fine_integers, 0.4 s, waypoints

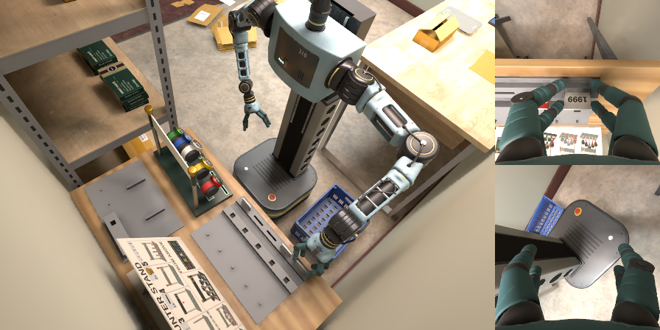R 63 -167 562, 6 61 -79, 63 -64 -45, 112, tips 19 -66 131, 19 66 131, -19 66 131, -19 -66 131. L 484 531 890, 37 1 -93, -2 100 0, 32, tips 19 25 130, 19 -24 130, -19 -28 131, -19 28 131. Base. Camera 860 562 1880, -39 -36 -85, -78 62 9
6261,-16722,56224,-23831,-8136,-3508,11170,1857,-6598,13110,1857,6592,13112,-1857,6589,13114,-1857,-6588,13114,48444,53107,88972,-215,27595,52,3243,1890,2488,13014,1857,-2375,12993,-1857,-2784,13091,-1857,2822,13056,0,0,0

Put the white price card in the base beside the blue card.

6255,-16717,56226,-23834,-8147,-3525,11170,1857,-6583,13117,1857,6567,13123,-1857,6567,13123,-1857,-6567,13123,48444,53112,88977,-216,27594,53,3902,1890,2746,13146,1857,-2802,13134,-1857,-2714,13094,-1857,2756,13158,16,1,0
